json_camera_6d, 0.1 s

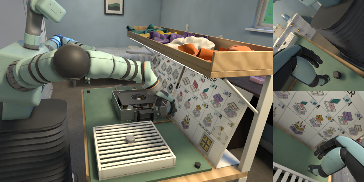R 113 93 790, -4 93 37, 100 4 3, 25, tips 13 21 104, 18 58 105, 3 59 105. L -315 -58 1279, -3 93 37, -4 -37 93, 30, tips 13 -18 104, 18 -61 106, 3 -61 105. Base. Camera 521, 4 -93 -37
{"right": {"position": [0.113, 0.093, 0.790], "rotation": [-0.015, -0.369, 0.929, 0.999, 0.036, 0.031], "gripper": 0.025, "thumb": [0.013, 0.021, 0.104], "index": [0.018, 0.058, 0.105], "middle": [0.003, 0.059, 0.105]}, "left": {"position": [-0.315, -0.058, 1.279], "rotation": [-0.999, -0.015, -0.047, -0.038, -0.368, 0.929], "gripper": 0.030, "thumb": [0.013, -0.018, 0.104], "index": [0.018, -0.061, 0.106], "middle": [0.003, -0.061, 0.105]}, "base": [0.000, 0.000, 0.000]}

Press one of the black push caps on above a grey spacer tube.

{"right": {"position": [0.114, 0.093, 0.790], "rotation": [-0.015, -0.369, 0.929, 0.999, 0.036, 0.030], "gripper": 0.025, "thumb": [0.013, 0.021, 0.104], "index": [0.018, 0.058, 0.105], "middle": [0.003, 0.059, 0.105]}, "left": {"position": [-0.320, -0.044, 1.289], "rotation": [-0.999, -0.029, -0.032, -0.019, -0.375, 0.927], "gripper": 0.030, "thumb": [0.013, -0.018, 0.104], "index": [0.018, -0.061, 0.106], "middle": [0.004, -0.061, 0.105]}, "base": [0.000, 0.000, 0.000]}
